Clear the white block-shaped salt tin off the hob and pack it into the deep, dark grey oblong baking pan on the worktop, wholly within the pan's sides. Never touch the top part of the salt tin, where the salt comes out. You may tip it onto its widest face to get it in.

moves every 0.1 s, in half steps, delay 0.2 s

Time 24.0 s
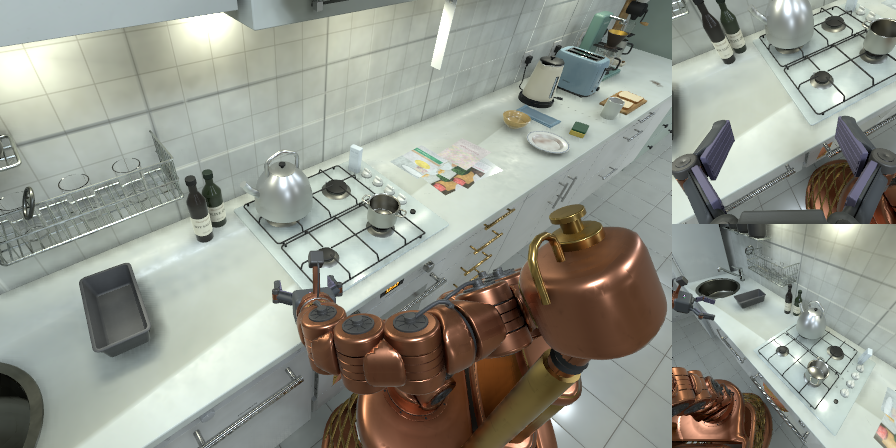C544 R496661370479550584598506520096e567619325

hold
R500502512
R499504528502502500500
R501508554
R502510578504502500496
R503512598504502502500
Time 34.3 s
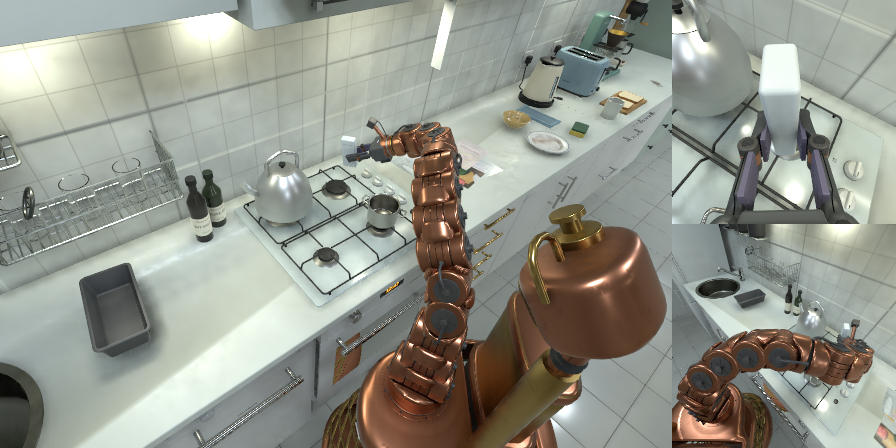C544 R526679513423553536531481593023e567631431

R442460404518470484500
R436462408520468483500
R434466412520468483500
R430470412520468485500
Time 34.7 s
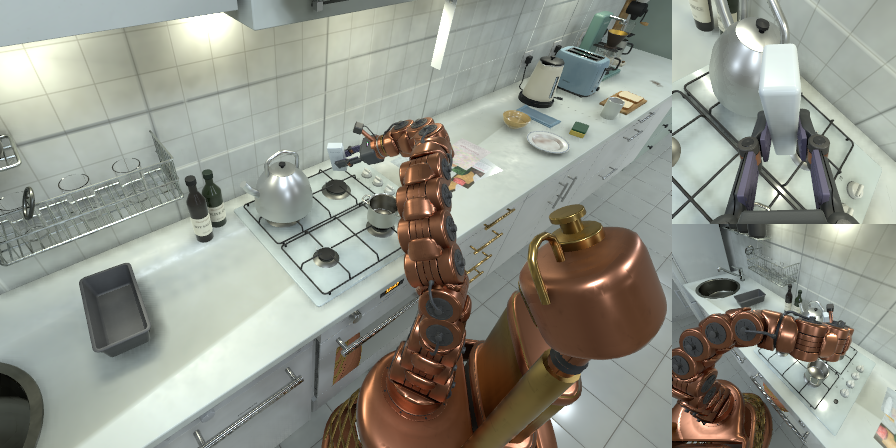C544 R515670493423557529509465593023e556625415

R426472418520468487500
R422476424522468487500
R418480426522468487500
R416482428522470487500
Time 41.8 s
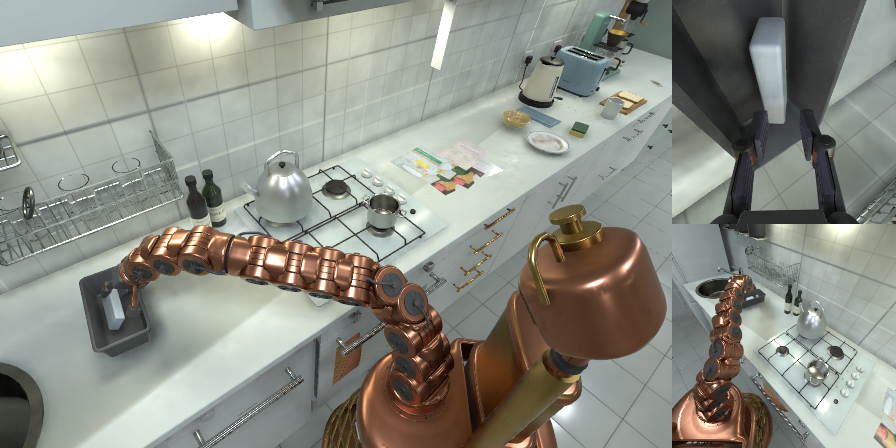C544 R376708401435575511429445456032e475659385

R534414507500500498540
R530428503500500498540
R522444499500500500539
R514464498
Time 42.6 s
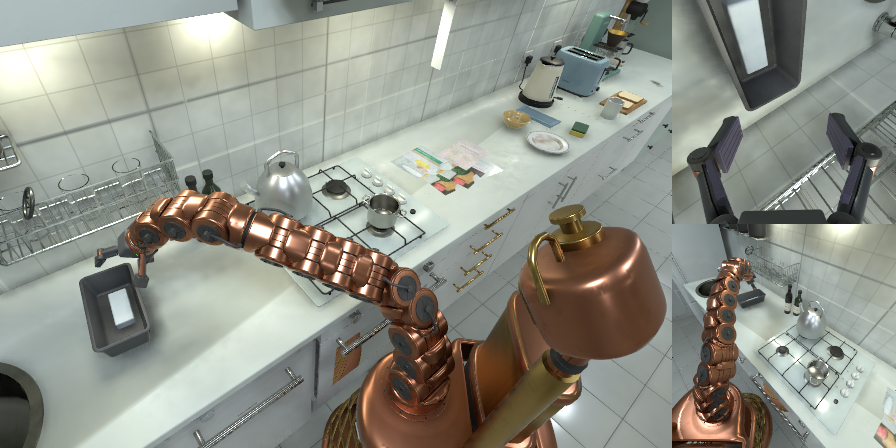C544 R384687401435575512429445456087e484644384

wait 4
R500502500
hold
hold
hold
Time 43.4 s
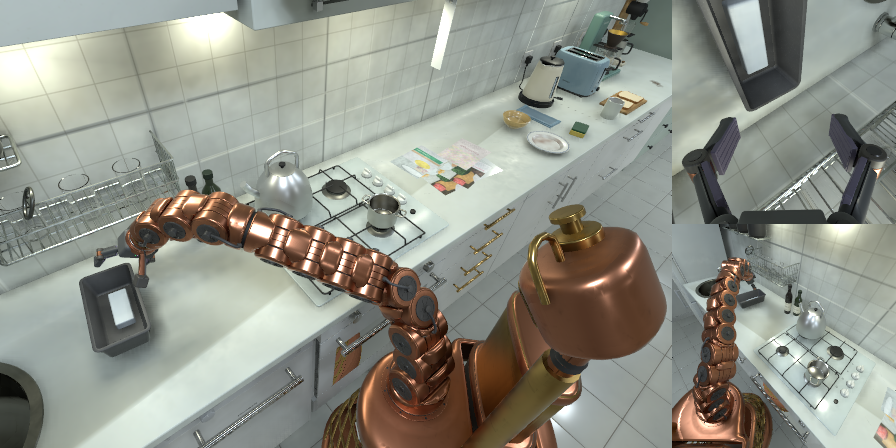C544 R384687401435575511429445456087e484645384

hold
hold
hold
hold
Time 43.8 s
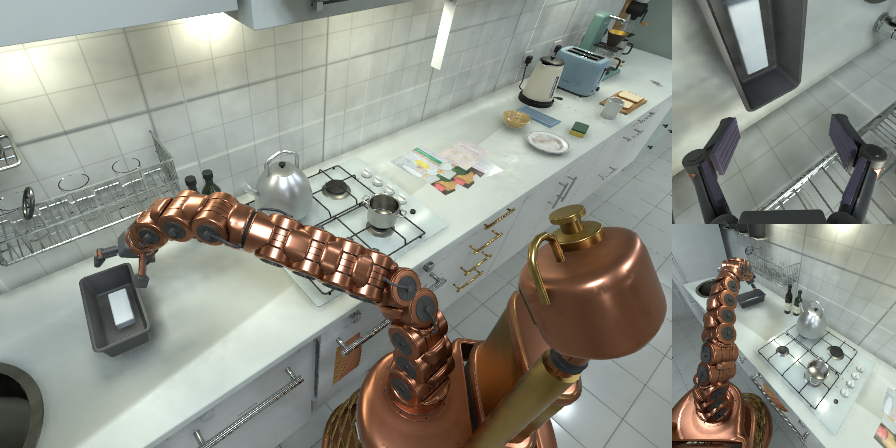C544 R384687401435575511429445456087e484645384

hold
hold
hold
hold
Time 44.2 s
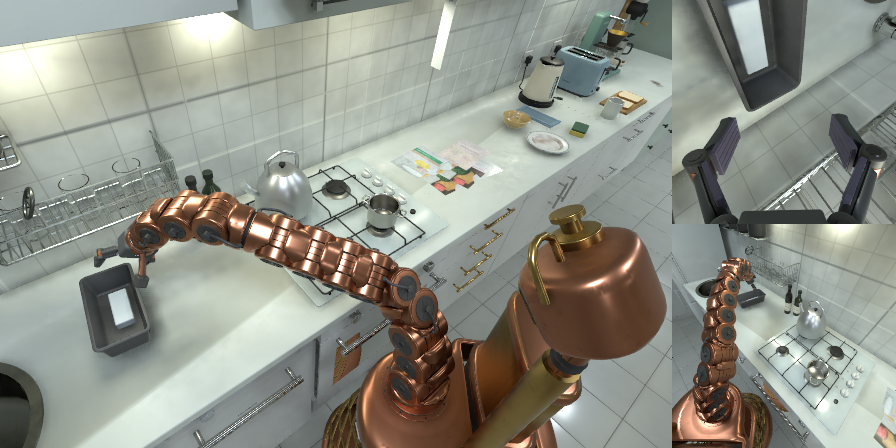C544 R384687401435575511429445456087e484645384

done
